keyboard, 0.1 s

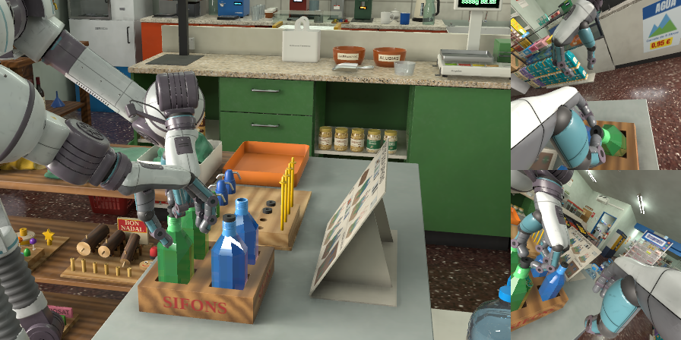R -128 488 1119, 29 95 12, 87 -32 37, 49, tips 22 23 153, 30 93 154, 6 93 154. L -164 528 1312, -10 98 16, -35 -18 92, 9, tips 25 -36 133, 26 -76 135, 9 -56 79. Camera 743, 0 32 95, 100 -1 0

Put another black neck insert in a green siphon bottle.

L> f3 x9
